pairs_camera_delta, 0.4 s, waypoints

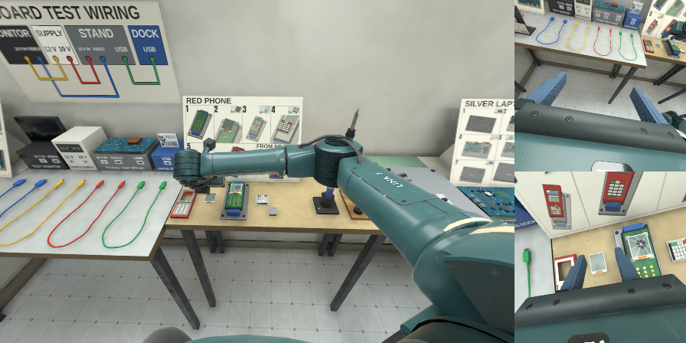R -142 37 629, 1 23 97, 100 2 -2, 49. L -559 231 149, 3 -14 99, 100 7 -2, 110. Base. Head -22 38. Camera 486, 0 -79 -61

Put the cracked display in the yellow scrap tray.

R: position x=+73 y=-8 z=+12 rotation rx=-5.1 ry=+0.4 rz=+0.0 | L: position x=+0 y=+0 z=+0 rotation rx=+0.0 ry=+0.0 rz=+0.0 | base forward=+0 left=+0 turn_left=+0.0
